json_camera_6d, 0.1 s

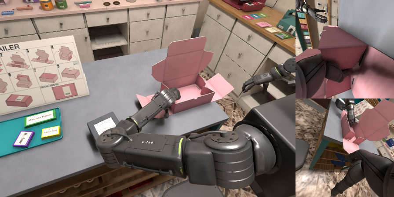R 563 -36 898, 3 68 73, -98 -13 15, 81, tips 12 -10 103, 18 89 104, 3 89 105, -10 90 102, -23 88 86. L 114 -6 902, -29 1 96, -93 25 -28, 0, tips 13 -34 103, 18 -45 105, 3 -42 105, -11 -39 102, -23 -39 92. Base. Camera 685, 5 -66 -75
{"right": {"position": [0.563, -0.036, 0.898], "rotation": [-0.196, 0.723, -0.662, -0.980, -0.127, 0.152], "gripper": 0.081, "thumb": [0.012, -0.010, 0.103], "index": [0.018, 0.089, 0.104], "middle": [0.003, 0.089, 0.105], "ring": [-0.010, 0.090, 0.102], "little": [-0.023, 0.088, 0.086]}, "left": {"position": [0.114, -0.006, 0.902], "rotation": [0.241, 0.969, 0.059, -0.927, 0.248, -0.282], "gripper": 0.000, "thumb": [0.013, -0.034, 0.103], "index": [0.018, -0.045, 0.105], "middle": [0.003, -0.042, 0.105], "ring": [-0.011, -0.039, 0.102], "little": [-0.023, -0.039, 0.092]}, "base": [0.000, 0.000, 0.000]}

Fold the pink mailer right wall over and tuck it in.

{"right": {"position": [0.581, -0.006, 0.929], "rotation": [-0.207, 0.722, -0.661, -0.978, -0.129, 0.166], "gripper": 0.081, "thumb": [0.012, -0.010, 0.104], "index": [0.018, 0.089, 0.104], "middle": [0.003, 0.090, 0.105], "ring": [-0.010, 0.090, 0.102], "little": [-0.023, 0.088, 0.086]}, "left": {"position": [0.113, -0.001, 0.911], "rotation": [0.231, 0.966, 0.117, -0.924, 0.256, -0.285], "gripper": 0.000, "thumb": [0.020, -0.072, 0.075], "index": [0.016, -0.021, 0.092], "middle": [0.004, -0.032, 0.099], "ring": [-0.010, -0.034, 0.099], "little": [-0.024, -0.039, 0.092]}, "base": [0.000, 0.000, -0.001]}
